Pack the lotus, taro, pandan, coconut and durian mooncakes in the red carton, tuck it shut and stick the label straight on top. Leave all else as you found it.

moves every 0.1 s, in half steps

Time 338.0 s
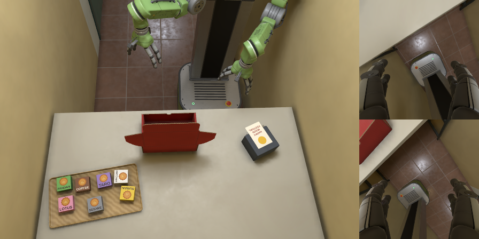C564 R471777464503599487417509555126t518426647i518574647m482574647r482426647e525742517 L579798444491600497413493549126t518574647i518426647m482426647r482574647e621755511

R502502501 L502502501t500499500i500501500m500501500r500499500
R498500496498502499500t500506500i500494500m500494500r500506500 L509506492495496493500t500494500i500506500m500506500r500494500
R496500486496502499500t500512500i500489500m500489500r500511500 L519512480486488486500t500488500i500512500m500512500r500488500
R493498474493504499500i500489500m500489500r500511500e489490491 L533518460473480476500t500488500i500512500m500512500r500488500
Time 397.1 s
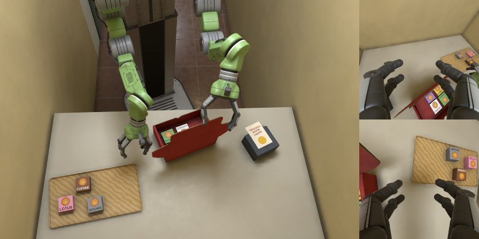C564 R464790354486589457408472474068t518458647i518542647m482542646r482459647e449749452 L540726356484564425402500521068t518542647i518458647m482458647r482542647e543742455

R405502427492508504500
R405502427490508500500
R405504427488506496500
R403504429485504493500
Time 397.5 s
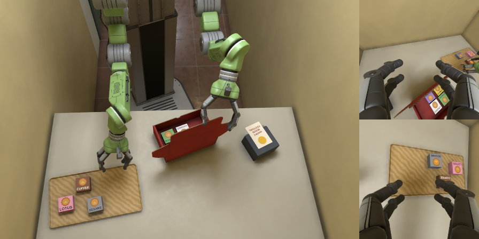C564 R442791337484587452406472480068t518458647i518542647m482542646r482459647e448750443 L540726356483564425402500521068t518542647i518458647m482458647r482542647e543742455

R402504430483502489500
R399504433483502486500
R397506434480500484500
R394508437478498479500
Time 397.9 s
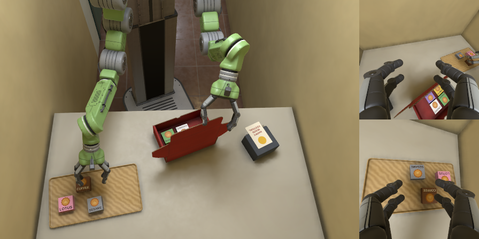C564 R422791322493582443403480483068t518458647i518542647m482542646r482459647e442749435 L540726356483564425402500521068t518542647i518458647m482458647r482542647e543742455

R393510441476496478500
R393510444476494475500
R401514450476494475500
R409514457478494477500
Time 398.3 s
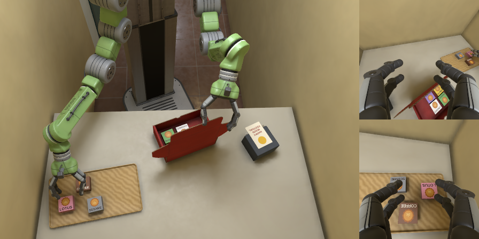C564 R402793311509572431402494481068t518458647i518542647m482542646r482459647e430748425 L540726356483564425402500521068t518542647i518458647m482458647r482542647e543742455

R432518470483496483500
R453516482488498490500
R478512492494500495500
hold
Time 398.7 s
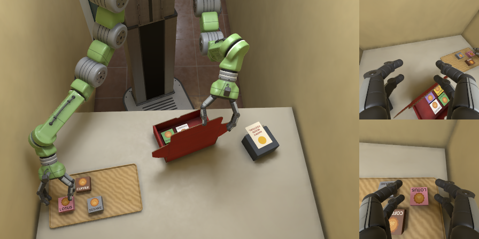C564 R394796307515566426402500480068t518458647i518542647m482542646r482458647e422746420 L540726356484564425402500521068t518542647i518458647m482458647r482542647e543742455

hold
hold
R500500503
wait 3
R503500503
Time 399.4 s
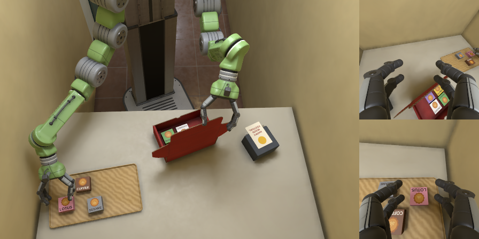C564 R394796307515566426402500480068t518458647i518542647m482542646r482458647e422746420 L540726356484564425402500521068t518542647i518458647m482458647r482542647e543742455

hold
hold
hold
R503514497
R503530490
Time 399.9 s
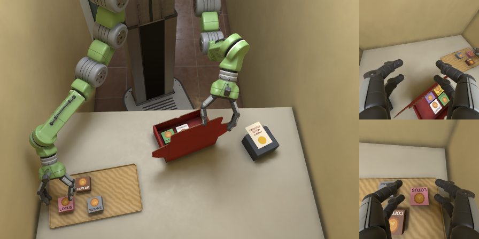C564 R394797307515566426402500480068t518458647i518542647m482542646r482459647e422746420 L540726356484564425402500521068t518542647i518458647m482458647r482542647e543742455

R504542485
R504546485
R504546488
R502540494t500503500i500497500m500497500r500503500
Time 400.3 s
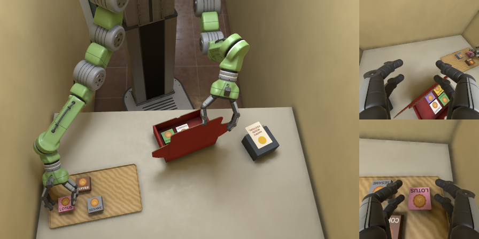C564 R395806303515566426402500480068t518458647i518542647m482542646r482459647e421745415 L540726356484564425402500521068t518542647i518458647m482458647r482542647e543742455

R503534497t500505500i500495500m500495500r500505500
R503528500t500505500
R500518500t500505500i500495500m500495500r500505500
R500508500t500501500i500498500m500498500r500502500
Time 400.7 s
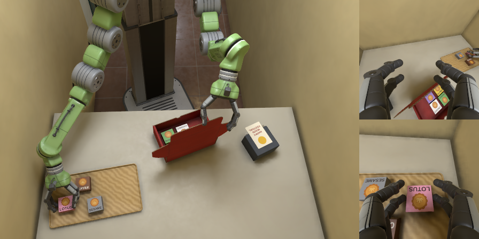C564 R395812303515566426402500480058t518463647i518537647m482537647r482463647e420745413 L540726356484564425402500521068t518542647i518458647m482458647r482542647e543742455

R502504501t500505499i500493499m500493499r500507499
R502502501t500508499i500488498m500488498r500512498
R500504503t500510498i500486497m500486497r500514497
R500500503t500506499m500487498
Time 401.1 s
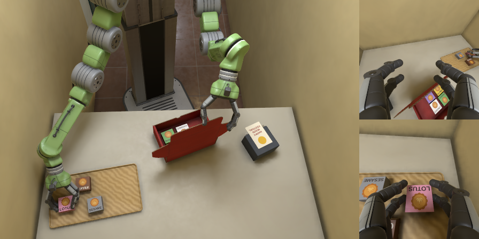C564 R395812302515566426402500480044t518469646i518529645m482535646r482465646e420745413 L540726356484564425402500521068t518542647i518458647m482458647r482542647e543742455

R500484503t500496501i500507502m500499501r500501501
R502464504
R512438510498494499500i500510502
R531430522498488499500m500497500r500503500
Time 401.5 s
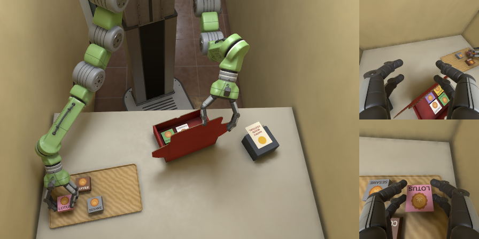C564 R396806303516566426402500479049t518467647i518532647m482536647r482464647e421745415 L540726356484564425402500521068t518542647i518458647m482458647r482542647e543742455

R554434539497478497500t500499500m500496500
R574450552498470496500m500498499r500502499
R584468561498464496500
R589478565498462496500m500501500
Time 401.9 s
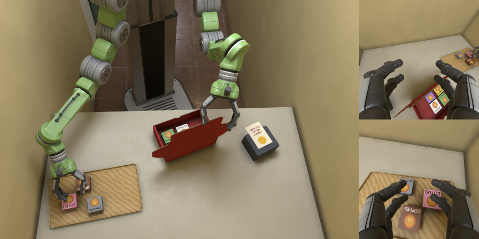C564 R409795313530564430408501461051t518467647i518534646m482533646r482467647e427748424 L540726356484564425402500521068t518542647i518458647m482458647r482542647e543742455

R591486569498462496500m500501500r500499500
R591488569497462495500
R590492571495460496500
R590492571497458497500
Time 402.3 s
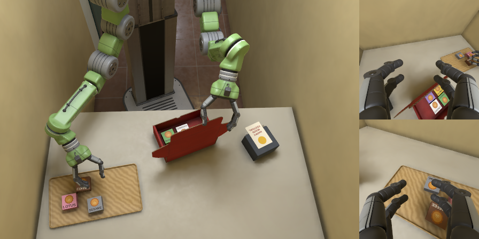C564 R428792326548562439421502439051t518466647i518534646m482533647r482467647e432751434 L540726356484564425402500521068t518542647i518458647m482458647r482542647e543742455

R588492572498458499500
R587492574500460497500
R586494575498460496500
R586494575497460497500
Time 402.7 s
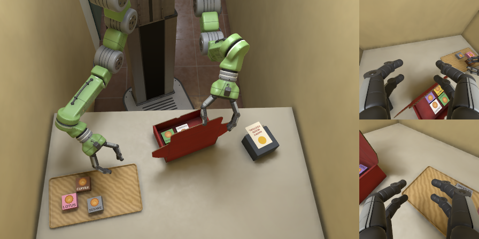C564 R446790341563561453440501420051t518466647i518534646m482534647r482467647e437752441 L540726356484564425402500521068t518542647i518458647m482458647r482542647e543742455

R587494574498458499500
R588492572498460499500
R590494571497460500500
R592496570499460502500
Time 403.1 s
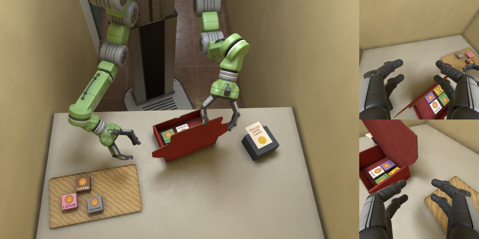C564 R464788356573561471463499407051t518466647i518534646m482534647r482467647e442752448 L540726356484564425402500521068t518542647i518458647m482458647r482542647e543742455

R595496567500462500500
R596496566500462500500
R598498560500464500500
R601500554499464502500
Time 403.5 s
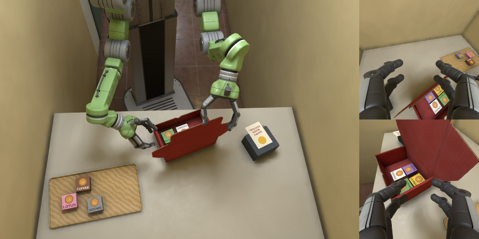C564 R483787369577562490488499401051t518466647i518534646m482534647r482467647e445751452 L540726356484564425402500521068t518542647i518458647m482458647r482542647e543742455

R604500549499466502500
R605502545502466501500
R608504542502468501500
R609504537502470501500
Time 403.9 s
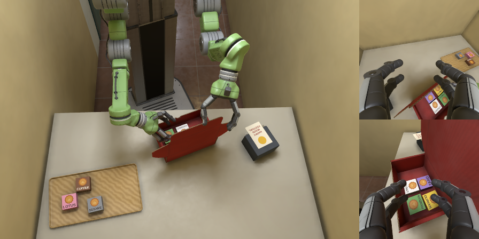C564 R505787378576564508511499401051t518466647i518534646m482534647r482467647e447751450 L540726356484564425402500521068t518542647i518458647m482458647r482542647e543742455

R610506536502472501500
R610504533500472500500
R602506529500474500500
R589506524500478503500
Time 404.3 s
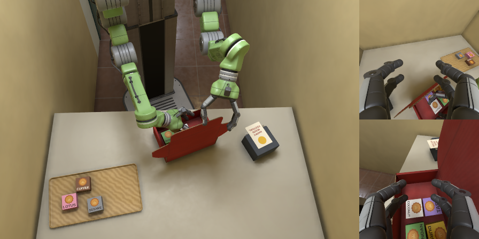C564 R526788385573565523530499405051t518466647i518534646m482534647r482467647e453750443 L540726356484564425402500521068t518542647i518458647m482458647r482542647e543742455

R569504517502484501500
R547504512500490500500
R523502506
R507502504
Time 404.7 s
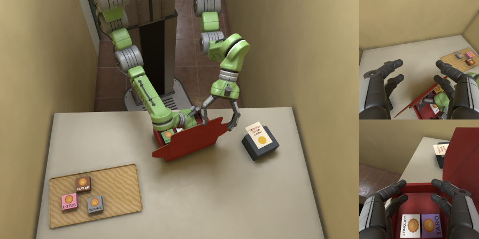C564 R537789388570566529538500407051t518466647i518534646m482534647r482467647e458749438 L540726356484564425402500521068t518542647i518458647m482458647r482542647e543742455

hold
hold
hold
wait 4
R478502498501504498500t500494500i500505500m500506500r500494500
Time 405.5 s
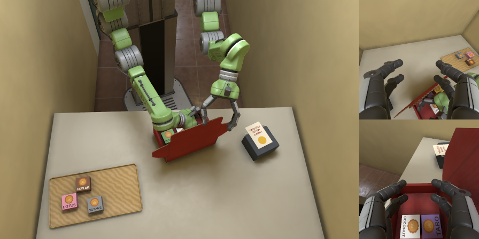C564 R537789388570566528538500407051t518466647i518534646m482534647r482467647e458749438 L540726356484564425402500521068t518542647i518458647m482458647r482542647e543742455

R455504492504512495500t500492500i500508500m500508500r500491500
R426506486506520492500m500508500r500492500
R407506481507526488500t500496500
R394506475507530488500
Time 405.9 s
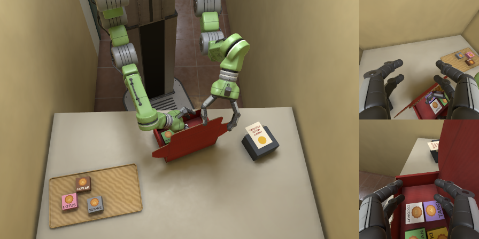C564 R524789384576561522526502403066t518459647i518541646m482541647r482459647e451751444 L540726356483564425402500521068t518542647i518458647m482458647r482542647e543742455

R389506474509534489500
R386506472509534489500
R386508469509534489500
R386508466508534491500
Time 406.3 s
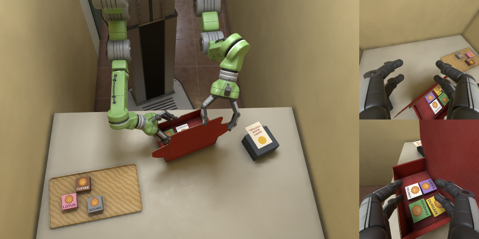C564 R501790378585553506503507400067t518458647i518541646m482542646r482458647e446752451 L540726356483564425402500521068t518542647i518458647m482458647r482542647e543742455

R387508465508536494500
R389508461509536495500
R390508457508536496500
R393506451506536499500
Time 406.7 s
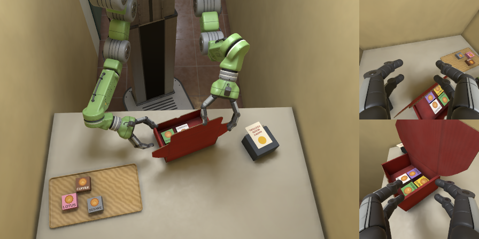C564 R478791370586549487478513403067t518458647i518541646m482542646r482458647e444752452 L540726356483564425402500521068t518542647i518458647m482458647r482542647e543742455

R395508448506538502500
R396508444508538506500
R400506439505538509500
R402504433504538514500
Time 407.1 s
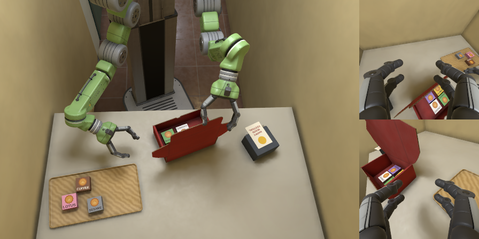C564 R457792358579552468454516413067t518458647i518541646m482542646r482458647e440751447 L540726356483564425402500521068t518542647i518458647m482458647r482542647e543742455

R408506430504538514500
R412504428505538517500
R414504425503538518500
R417502425503538518500
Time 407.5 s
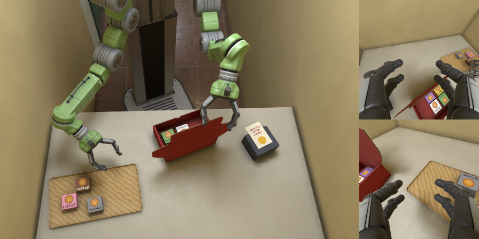C564 R438793343563561451432513428067t518458647i518541646m482542646r482458647e435750441 L540726356484564425402500521068t518542647i518458647m482458647r482542647e543742455

R417502425502540517500
R415500423500540516500
R414500425499540514500
R411498425498540512500
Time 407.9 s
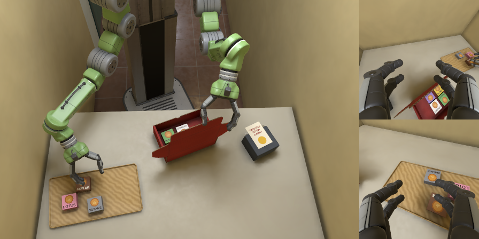C564 R420794327542566438414506449067t518458647i518541646m482542646r482458647e431749433 L540726356484564425402500521068t518542647i518458647m482458647r482542647e543742455

R412500428497542510500
R415502433496538507500
R426504442495534506500
R445508457495526503500
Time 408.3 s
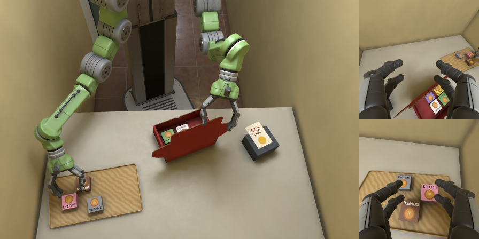C564 R402794313522567429404502472067t518458647i518541646m482542646r482458647e426746425 L540726356484564425402500521068t518542647i518458647m482458647r482542647e543742455

R465512474497518503500
R482510488497510503500
hold
hold
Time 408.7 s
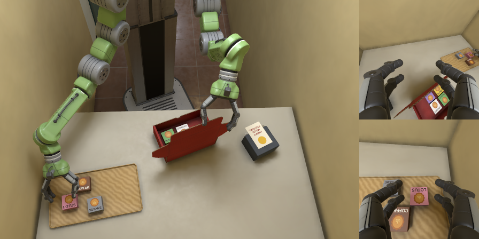C564 R397796309515566426402500480067t518458647i518541646m482542646r482458647e425746423 L540726356484564425402500521068t518542647i518458647m482458647r482542647e543742455

R502498501500500500500
hold
hold
R501514496
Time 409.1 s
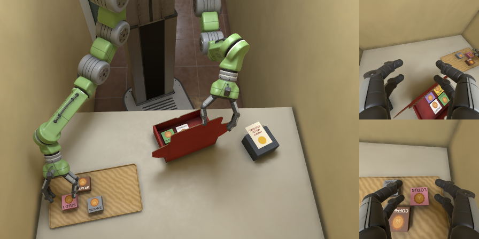C564 R397796309515566426402500480067t518458647i518541646m482542646r482458647e425746423 L540726356484564425402500521068t518542647i518458647m482458647r482542647e543742455

R502530488
R503542484
R504546485t500503500i500497500m500497500r500503500
R503546490t500505500i500495500m500495500r500505500
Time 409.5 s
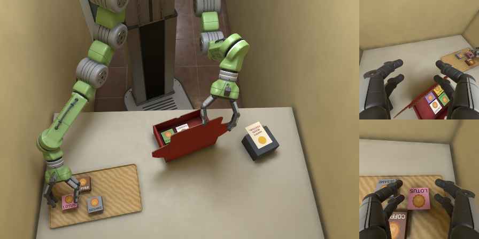C564 R398805306515566426402500480065t518459647i518541646m482541646r482459647e423746419 L540726356484564425402500521068t518542647i518458647m482458647r482542647e543742455

R502542494t500505500
R503536497t500505500i500495500m500495500r500505500
R503530500t500501500i500499500m500499500r500501500
R503518500t500504499i500494499m500494499r500506499
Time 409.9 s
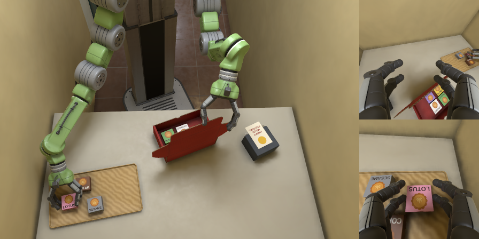C564 R398812305515566426402500480056t518464647i518536646m482537647r482463647e422746416 L540726356484564425402500521068t518542647i518458647m482458647r482542647e543742455

R500508500t500508498i500489498m500488498r500512498
R500504500t500510498i500485497m500485497r500515497
R500504503500498500500i500489498m500486498r500514498
Rt500496502i500506502m500499501r500502501
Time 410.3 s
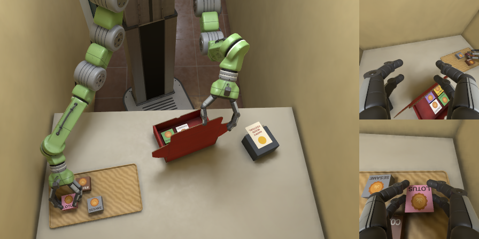C564 R398812305516566426402500479033t518474645i518523644m482534646r482465646e422746415 L540726356484564425402500521068t518542647i518458647m482458647r482542647e543742455

Rt500493502
hold
Rr500503500
R500496500i500502500m500497500
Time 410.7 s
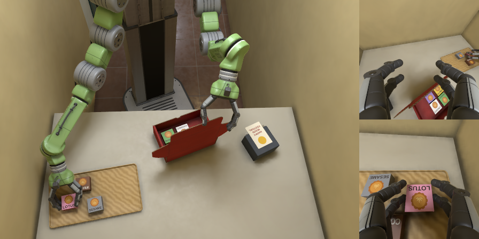C564 R398813305516566426402500479050t518467647i518533647m482536647r482464647e422746415 L540726356484564425402500521068t518542647i518458647m482458647r482542647e543742455

R500480503m500496500r500504500
R503462503
R512440507497496500500r500505499
R527428514498490499500m500495499
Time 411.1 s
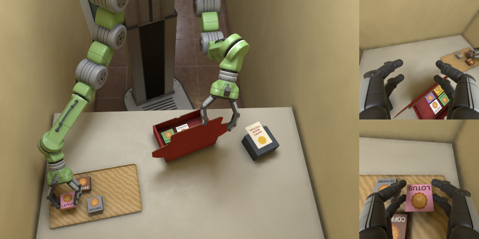C564 R399804305517565426403500478051t518466647i518534647m482536647r482465647e423746418 L540726356484564425402500521068t518542647i518458647m482458647r482542647e543742455

R553428527497480497500
R574440539494472495500m500494499r500505499
R589456549492466494500m500494499e526520544
R592466555492464494500e526520541
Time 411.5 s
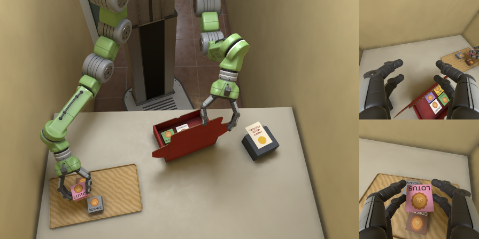C564 R412793312530562428407501462051t518466647i518534647m482535647r482465647e428748426 L540726356484564425402500521068t518542647i518458647m482458647r482542647e543742455

R593476557495462493500m500494499r500506499e524516537
R591480559495460493500m500493499
R590484563495460493500
R588488566495460493500r500507499
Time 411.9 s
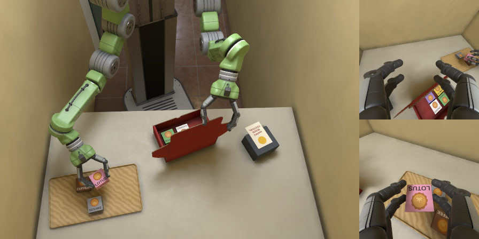C564 R434788326552558438422503437051t518466647i518534647m482535647r482465647e433750434 L540726356484564425402500521068t518542647i518458647m482458647r482542647e543742455

R585490570496460492500m500493498
R583492573498460493500m500492498r500507498
R580494576498460493500
R580496576498460493500r500508499
